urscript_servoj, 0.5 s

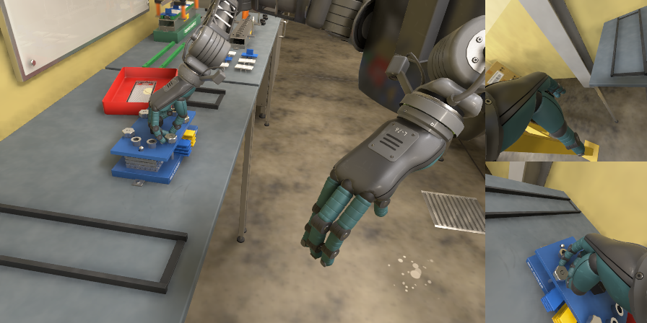R joints 104 70 -114 123 53 -66 76, 514 -295 86, -1 1 -100, 98 -21 -1, 6, tips 3 39 119, 28 67 126, 4 54 122, -10 43 56. L joints 60 56 -39 126 58 -99 51, 496 233 229, 0 0 -100, -100 0 0, 96, tips 15 12 123, 21 -106 124, 4 -106 125, -12 -107 122. Torso joints 256. Base. Camera 792 433 533, -46 -69 -56, -85 53 5
servoj([1.8230, 1.2164, -1.9881, 2.1506, 0.9209, -1.1462, 1.3325]) # right
rq_move(238) # right
set_thumb([0.003, 0.039, 0.119]) # right
set_index([0.028, 0.067, 0.126]) # right
set_middle([0.004, 0.054, 0.122]) # right
set_ring([-0.010, 0.043, 0.056]) # right
servoj([1.0394, 0.9738, -0.6794, 2.1925, 1.0075, -1.7263, 0.8921]) # left
rq_move(0) # left
set_thumb([0.015, 0.012, 0.123]) # left
set_index([0.021, -0.106, 0.124]) # left
set_middle([0.004, -0.106, 0.125]) # left
set_ring([-0.012, -0.107, 0.122]) # left
set_torso([0.256])
set_base([0.000, 0.000, 0.0000])

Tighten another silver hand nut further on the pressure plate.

servoj([1.8235, 1.2101, -1.9868, 2.1520, 0.9244, -1.1448, 1.3336]) # right
rq_move(124) # right
set_thumb([0.016, 0.015, 0.124]) # right
set_index([0.024, 0.076, 0.125]) # right
set_middle([0.007, 0.078, 0.125]) # right
set_ring([-0.010, 0.041, 0.065]) # right
servoj([1.0398, 0.9727, -0.6798, 2.1919, 1.0070, -1.7264, 0.8923]) # left
set_base([0.000, 0.000, 0.0001])
